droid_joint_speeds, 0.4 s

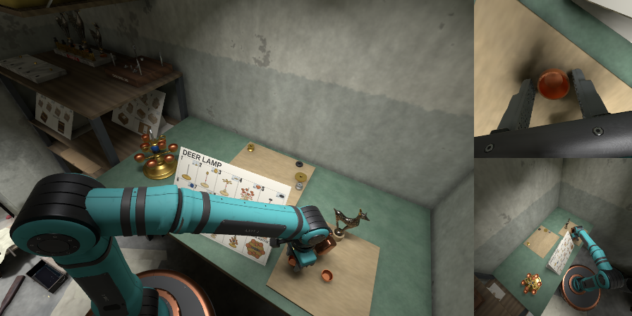R joints 65 -1 117 0 65 -5, 298 -497 35, 0 0 -100, 86 51 0, 45. Camera -76 -372 805, 72 16 -67, 24 -97 2

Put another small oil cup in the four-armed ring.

[0.00, -0.01, -0.02, 0.00, 0.03, 0.00, 0.78]
